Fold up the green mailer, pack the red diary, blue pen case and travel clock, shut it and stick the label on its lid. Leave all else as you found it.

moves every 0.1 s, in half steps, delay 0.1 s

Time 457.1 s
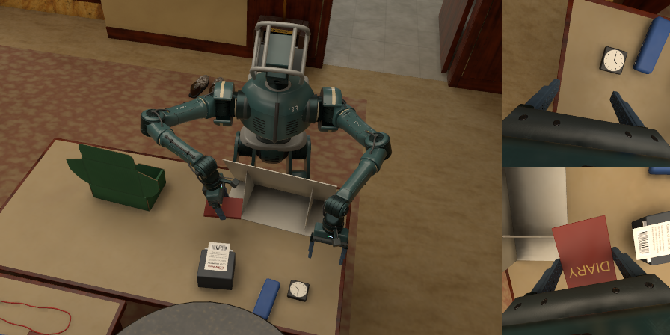C546 R484835523528596497491500400089e418784579 L574842471493596473403500524094e620781547

R421498571502506501500
R419498570502506501500
R419498568500506500500
R419500568500504500500
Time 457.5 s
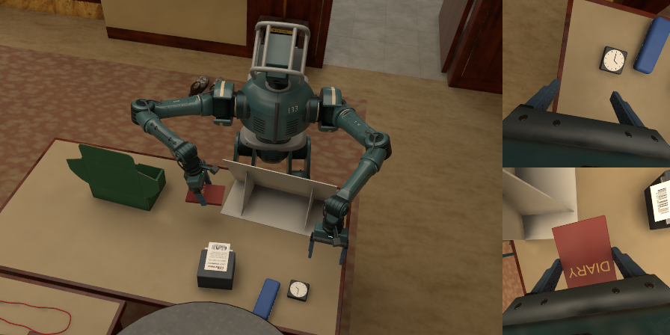C546 R467834538528596496487500401089e406788599 L574842471493596473403500524094e620781547

R416500564502504501500
R414500560502506501500
R411500553500506500500
R408500547500506500500
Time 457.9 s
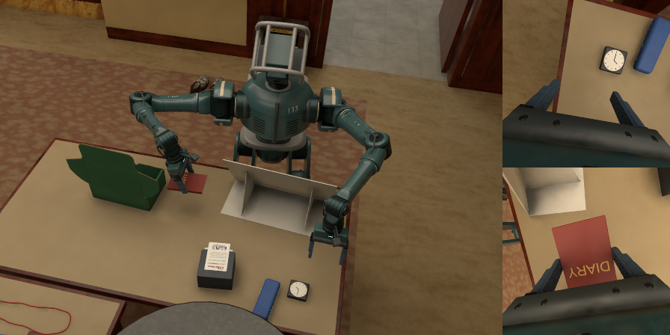C546 R449835552528596495483500402089e401796621 L574842471493596473403500524094e620781547

R405500540
R401500536502504501500
R398500529501506503500e508522540
R396500525501506503500
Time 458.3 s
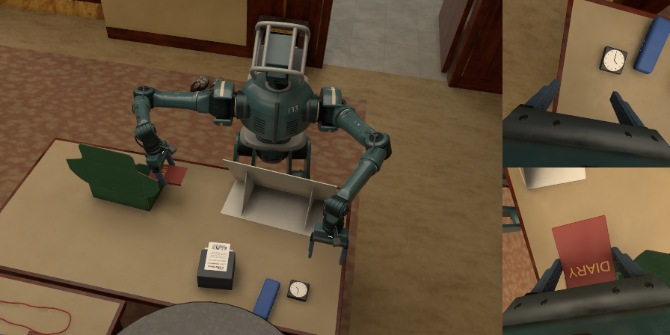C546 R428835561528596494479500402089e402801636 L574842471493596473403500524094e620781547

R395500522500506500500
R395500522502506501500
R393498521501506503500
R399504520501506503500
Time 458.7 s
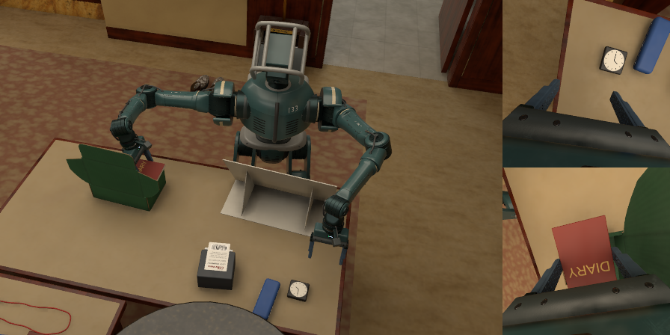C546 R405835567528596493475500403089e403804642 L574842471493596473403500524094e620781547

R426524513
R455542508500502500500
R476536504e502510504
R487520502e500506500
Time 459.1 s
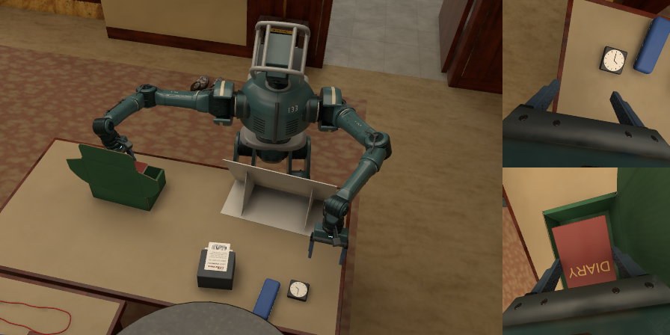C546 R389840571527596492472500404089e403803642 L574842471493596473403500524094e620781547

Re500500500
hold
hold
hold
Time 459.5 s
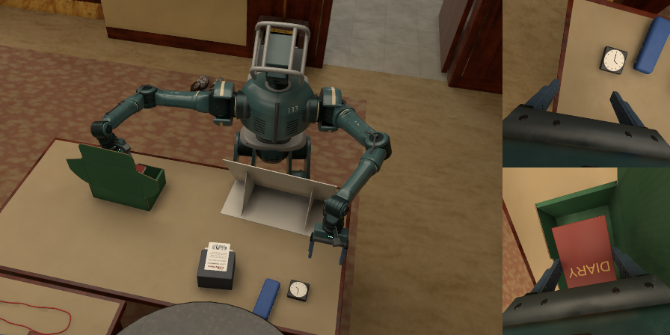C546 R388842571527596492472500404089e403804642 L574842471493596473403500524094e620781547

R497532501499502502500
R496564502499504502500
R497576505
R499572502
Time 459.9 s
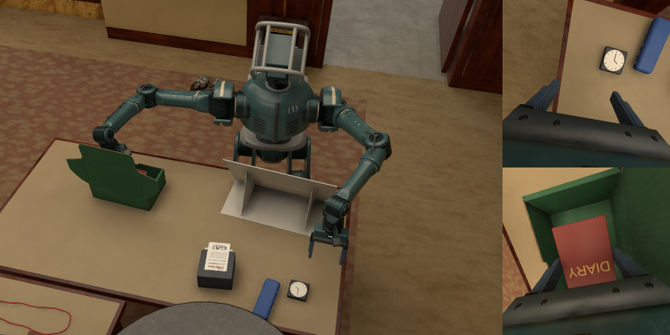C546 R387851571526596492470500405089e403804644 L574842471493596473403500524094e620781547

R500566500
R500558500e499502495
R499544502e499504495
R499528502500500500510e499504495
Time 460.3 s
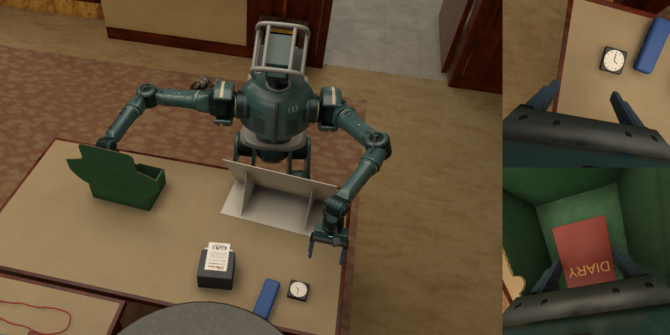C546 R387865571526596492470500405089e403804644 L574842471493596473403500524094e620781547

R500514500
hold
hold
hold
hold
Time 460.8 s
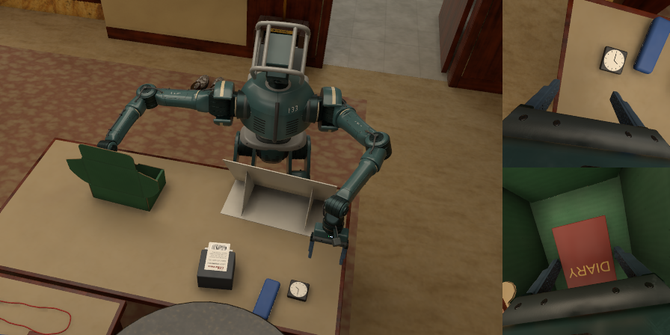C546 R387868571526596491470499405099e403805643 L574842471493596473403500524094e620781547

R515464498 L516460508496490500500
R530424497 L534420514491478499500
R533404499 L542402519488474500500e535442535
R532410498 L542408519489476498500
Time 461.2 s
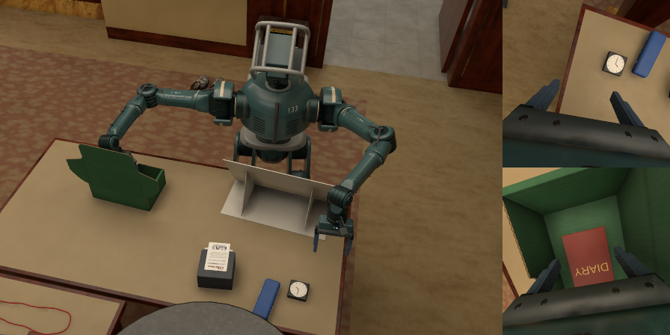C546 R391857571526596491470499405099e404805645 L579831473496595468401501514094e624776550

R545430495 L541408518489476498500
R564450495 L541406518488474500500
R580468495 L541406518490474501500
R592480495e502508501 L541406518491476499500
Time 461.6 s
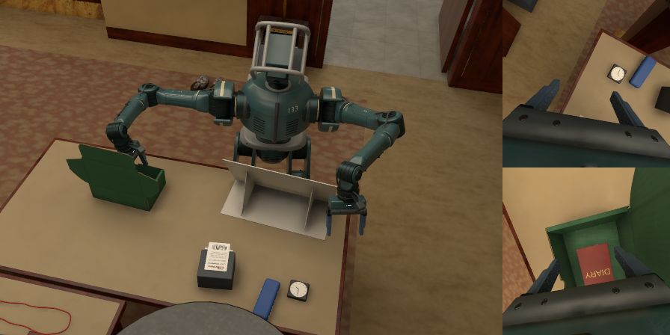C546 R403843570526596491470499405099e404805646 L588811477504592460400502494094e630766558

R597486494e500510496 L541408518489476498500
R597486494 L540408520489476498500
R590486494 L538414519491476499500
R579488494 L534424514491480499500
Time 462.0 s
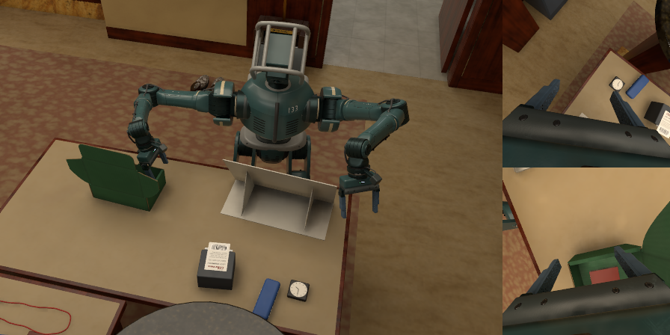C546 R423840569526596492470500405099e404806646 L597790482512588455403501476094e633758565

R554492496 L523450509494486499500
R529496499 L511474505496492500500
R510498499 L503490502
L502496501500500500500
